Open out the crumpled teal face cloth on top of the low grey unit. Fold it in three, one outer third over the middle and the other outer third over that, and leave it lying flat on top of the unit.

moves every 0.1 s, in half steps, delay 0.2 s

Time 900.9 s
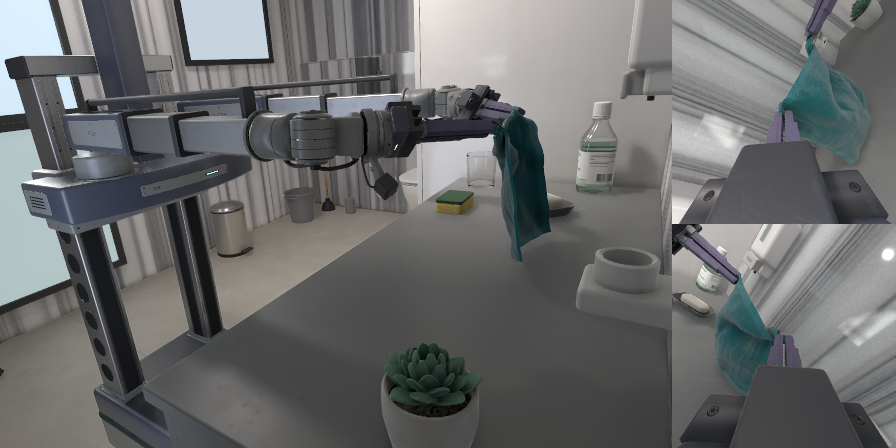C520 R552528410598512515519465408003e472520415 L577529448526513404445583496003e539520518

R462552522579516539500 L461552525524500506500
R463552524576520538500 L461550525524500506500
R462550522576524538500 L463550524524500506500
R461550523576528538500 L463550524524500506500
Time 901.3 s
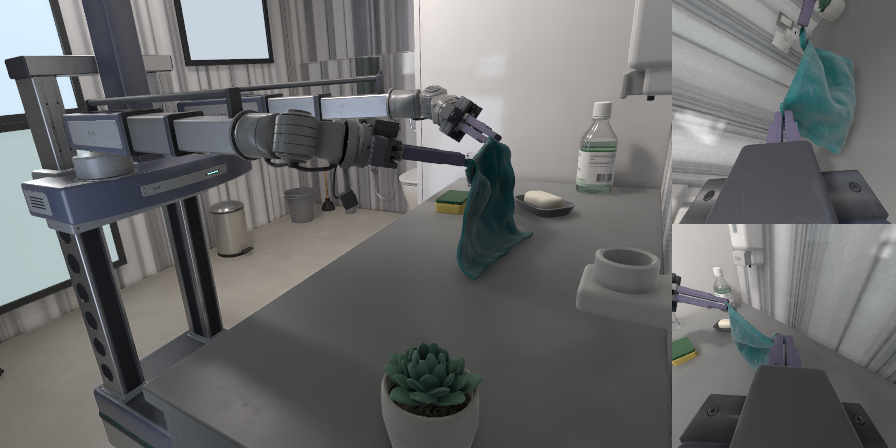C520 R545538414595528515510519402003e466520420 L570539452526529408442581509003e531520521

R461550523576532538500 L461550525525500508500
R463548524572536537500 L461548525524500506500
R463546524570540537500 L463546524524500506500
R461546525570542537500 L461544525524502506500
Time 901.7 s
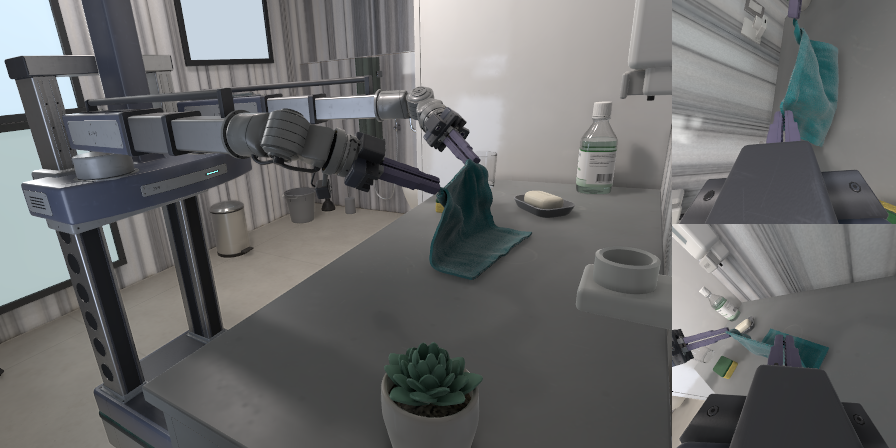C520 R536550419587547514473569433003e462520426 L561551458524548416438574525003e525520522

R462544522567546536500 L461542525524502506500
R462542522566550536500 L461544525525500508500
R463540524561552536500 L463540524525500508500
R461540523561556536500 L463540524524500506500
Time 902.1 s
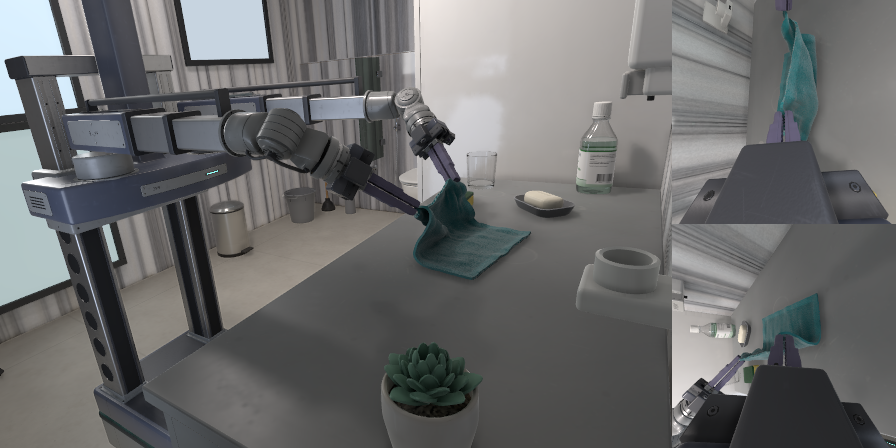C520 R528560424577563512439578487003e460520431 L553560463521563425434565537003e519520522

R461538523557558535500 L463538524524500506500
R461536523554562533500 L461536525524500506500
R463534524552564534500 L462534527524502506500
R462532522550568532500 L462532527524502506500
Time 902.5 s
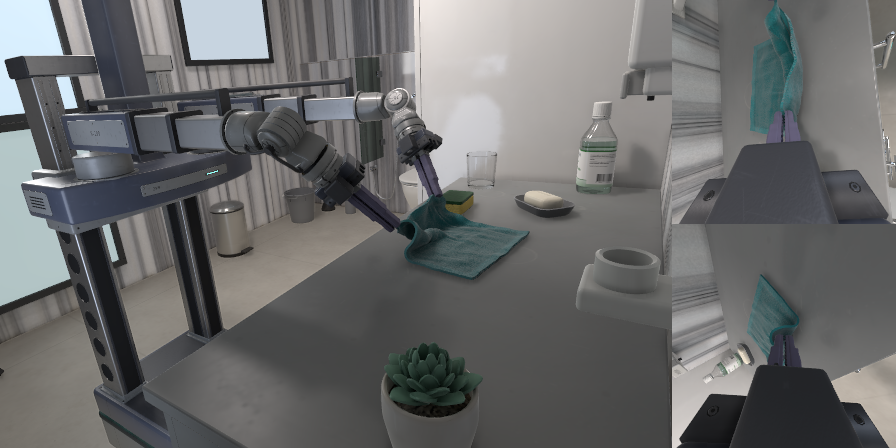C520 R519568429564576510429554546003e459520437 L545568469518576438431555548003e513520520

R462530522546570533500 L463530524525500508500
R461528525542572532500 L463528524525500508500
R461526525539572531500 L463526524524500506500
R461522523535574530500 L462522527524500506500
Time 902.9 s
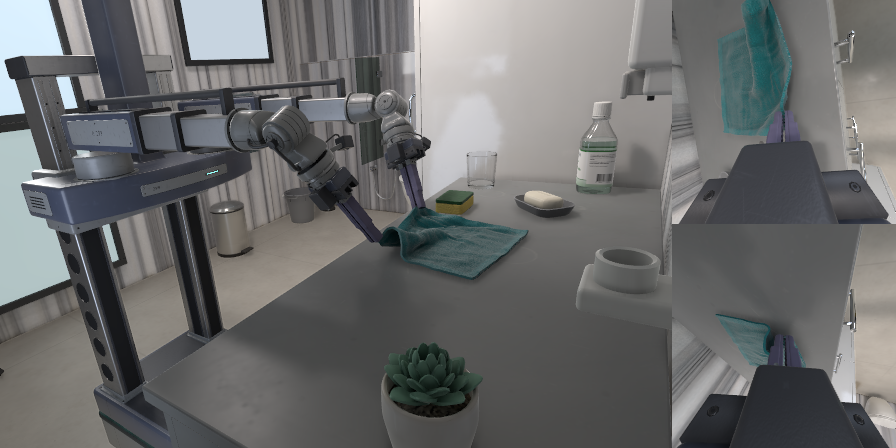C520 R511575434549587507457517589003e460520443 L537575474514587452429542557003e508520517

R464520522530574529500 L463520524522502506500
R470516518525566524500 L468516521520502507500
R476510512517550518500 L477510514516500504500
R486504508509526510500 L487504507509500502500
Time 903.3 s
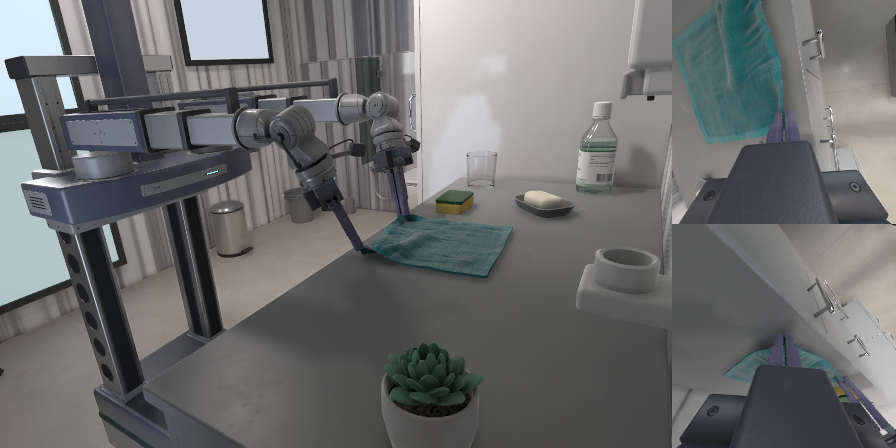C520 R504579438535594505504493600003e461520448 L530579479510594466428530563003e504520514

L495500503
R501498502501502502500
hold
R500498500500500500500
